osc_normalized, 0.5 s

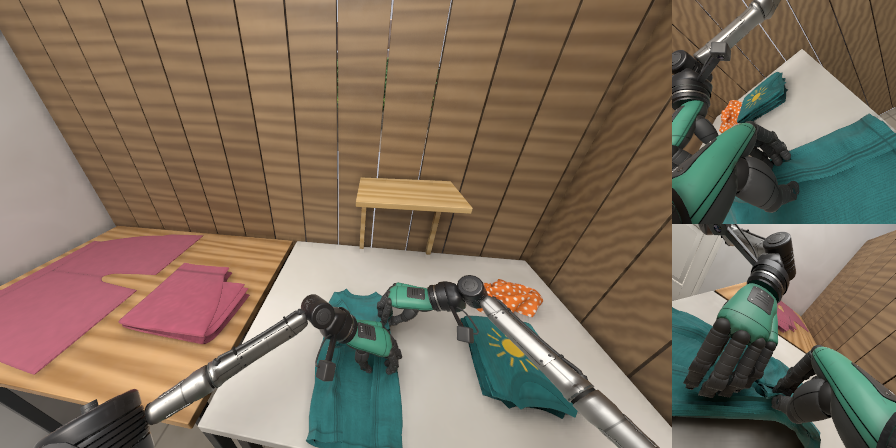R 511 -53 878, 5 38 -93, 14 91 38, 0, tips 15 37 125, 21 50 126, 6 50 126, -13 47 122, -28 49 109. L 408 -36 843, 2 -16 -99, -13 98 -16, 30, tips 15 -25 125, 21 -69 125, 4 -69 125, -13 -70 122, -28 -72 109. Base. Camera 118 14 1392, 85 13 -50, 15 -99 -1

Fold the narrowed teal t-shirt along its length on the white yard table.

[0.000, 0.000, 0.000, 0.000, 0.000, 0.000, 1.00, 0.000, 0.000, 0.000, 0.000, 0.000, 0.000, 0.000, 0.000, 0.000, 0.000, 0.000, 0.000, 0.000, 0.000, 0.000, 0.003, -0.007, -0.092, -0.003, 0.004, -0.098, 0.38, 0.000, 0.000, 0.000, 0.000, 0.000, 0.000, 0.000, 0.000, 0.000, 0.000, 0.000, 0.000, 0.000, 0.000, 0.000, 0.000, 0.000, 0.000]
